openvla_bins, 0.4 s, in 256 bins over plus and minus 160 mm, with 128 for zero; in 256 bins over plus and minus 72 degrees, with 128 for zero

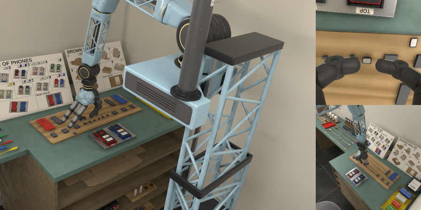R -370 69 1759, -13 86 49, -69 27 -67, 22, tips 0 -24 157, 30 125 157, 0 21 160, -30 125 157. Camera 1022, 13 -86 -49

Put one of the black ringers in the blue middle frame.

119 130 141 128 127 128 37 128 128 128 128 128 128 128 128 128 128 128 128
